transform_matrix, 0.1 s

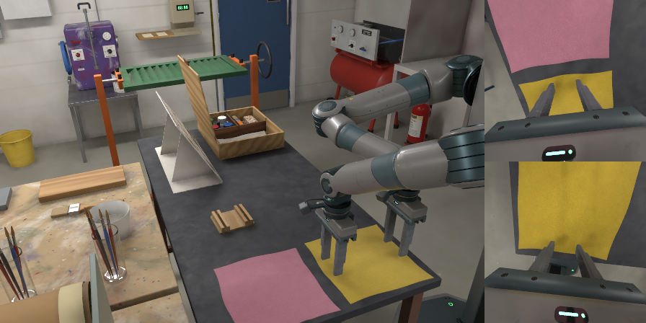R 406 24 25, 0 0 -100, 12 -99 0, 55. L 611 47 25, 0 0 -100, 12 -99 0, 55. Base. Camera 996 815 791, -17 -87 -47, -98 21 -4
right matrix: 0.993 0.119 0.002 0.406 0.119 -0.993 -0.002 0.024 0.002 0.002 -1.000 0.025; gripper: 0.055
left matrix: 0.993 0.117 0.000 0.611 0.117 -0.993 0.000 0.047 0.000 0.000 -1.000 0.025; gripper: 0.055
base: 0.000 0.000 0.000

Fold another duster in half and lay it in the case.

right matrix: 0.993 0.120 0.004 0.405 0.120 -0.993 0.000 0.024 0.004 0.001 -1.000 0.017
left matrix: 0.993 0.116 0.003 0.612 0.116 -0.993 0.000 0.047 0.003 0.001 -1.000 0.017
